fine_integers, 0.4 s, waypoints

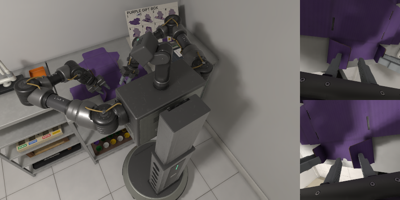R 429 2 63, 3 47 -88, -6 -88 -47, 42. L 440 136 64, -3 -47 -88, -6 -88 47, 42. Base. Camera -370 346 1091, 47 -33 -82, -54 -84 3
42941,185,6330,-26538,966,-249,4193,43968,13565,6433,26527,-939,-179,4188,0,0,0

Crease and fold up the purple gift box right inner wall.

43686,-3009,10452,-27820,1018,-195,6492,45070,16697,10521,27818,-962,-188,6486,-9,0,0
